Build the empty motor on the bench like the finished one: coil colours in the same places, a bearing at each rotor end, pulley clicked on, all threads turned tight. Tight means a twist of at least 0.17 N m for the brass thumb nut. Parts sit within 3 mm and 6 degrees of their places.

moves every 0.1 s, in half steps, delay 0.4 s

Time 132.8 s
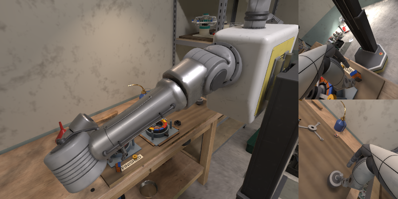C528 R586642543500600500416500554021t514524634i516577635m507546580r489544571e672533524 L453653393500600500402500480022t514476634i516422635m507454580r489457571e453574318

L503528501500498500500
L504542500
L503546498
L501530497
hold
L502500499
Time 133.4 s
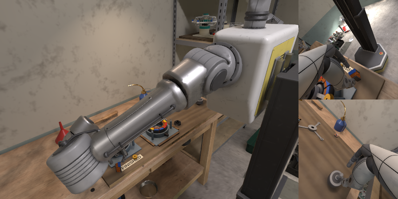C528 R586642543500600500416500554021t514524634i516577635m507546580r489544571e672533524 L453658393500600500402500479022t514476634i516422635m507454580r489457571e454576318

hold
Rt500501500i500499500 Lt500499500i500501500
Rt501504500i500496500 Lt501496500i500504500
Rm500501500
Rt500500501i500499500 Lt501496500i500504500
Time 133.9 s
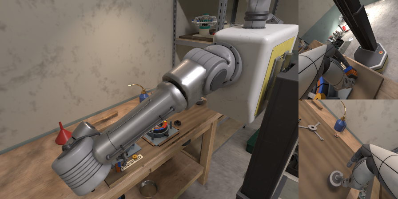C528 R586642543500600500416500554021t514524634i516577635m507546580r489544571e672533524 L453663393500600500402500479022t514476634i516422635m507454580r489457571e455580320

Rt500501500i500498500 Lt501497500i500504500
Rt500504499i500495499m500500499r500500499 Lt501497500i500504500
Rt500502500i499499500m500500501r500499500 Lt501497500i500504500
Rt500503500i500498500m500499500 Lt501497500i500505500
Rt500499500i500501500m500500501r500500501 Lt500502500i500505500
Rt500499500 Lt500497499i500503499
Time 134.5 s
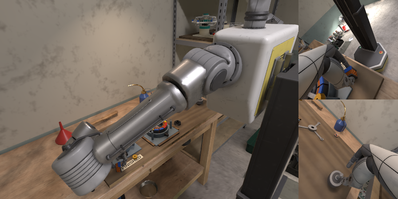C528 R586642543500600500416500554018t515527634i517574635m507547580r489544571e672533524 L453663393500600500402500479015t515471634i516427635m507454580r489457571e455580320

Lt501491498i501507498m500500497r500500498
Lt502484496i502511496r500500497
Lt501485496i502512496m500500496r500500497
Lt501485496i502513496m500500497r500500497e487482510
Lt501486496m500500497r500500497e472456516
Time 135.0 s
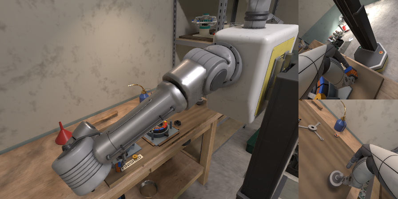C528 R586642543500600500416500554014t515529634i517573635m507547580r489543572e672533524 L453663393500600500402500479012t515470634i516431635m507453580r489457571e455580320

Lt501486496m500500497r500500497e466446521
Lt501486496m500500497r500499497e469448522
Lt501486496m500500497r500499497e471450523
Lt501486496m500500497r500499497e473454526
Lt501486496m500500497e476458527
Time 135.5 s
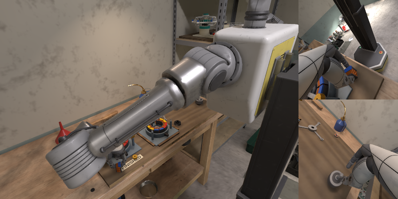C528 R586642543500600500416500554015t515529634i517573635m507547580r489543572e672533524 L453663393500600500402500479010t515468634i517431635m507453574r489456566e452576321

Lt501486496m500499497r500499498e477458529
Lt501486496e477458533
Lt501486496m500499499r500498499e478458535
Lt501486496e482464533
Lt501486496e483466535
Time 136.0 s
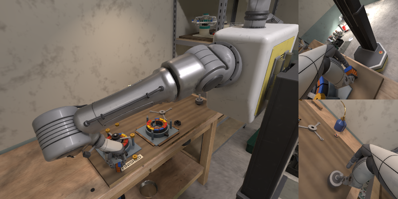C528 R586642543500600500416500555015t515529634i517573635m507547580r489543572e672533524 L453663393500600500402500479010t516468634i517431635m507453569r489455562e445562327

Lt501486496e484466537
Lt501486496e484468541
Lt501486496e486468540
L502492499500498500500t501486496e490470531
L503472501500490500500t501486496e497468506
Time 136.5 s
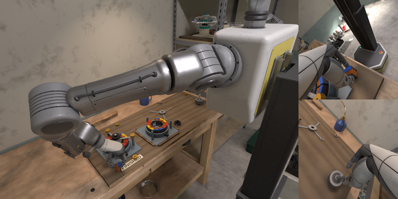C528 R586642543500600500416500555015t515529634i517573635m507547580r489543572e672533524 L453663393500600500402500479011t516468634i517431635m507452568r489453560e440551335

L507450505500480500500t501486496
L516430521500466500500t501486496
L525422541500456500500t501486496
L533428559500452500500t501486496
L540440572502452499500t501486496
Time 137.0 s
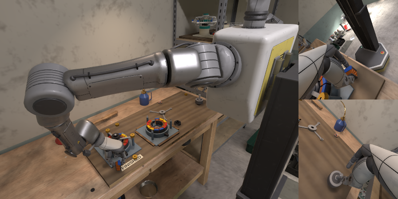C528 R585642543500600500416500554015t515529634i517573635m507547580r489543572e672533524 L453660394500600500403500474011t516468634i517431635m507452568r489453560e437542342

L543454581502450499500t501486496
L547464584502450499500t501486496
L548470586502450499500t501486496
L548476586502450499500t501486496
L548482587502452499500
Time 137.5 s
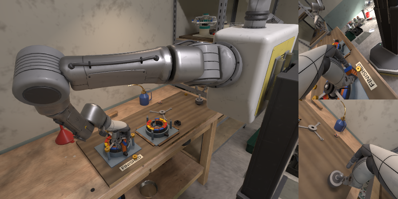C528 R586642543500600500416500555015t515529634i517573635m507547580r489543572e672533524 L461642408500600500422499437011t516468634i517431635m507452568r489453560e439531336

L551488588501452502500
L550492591501450502500
L550496591501450502500
L549502589501452502500
L550508586503452501500e506550606
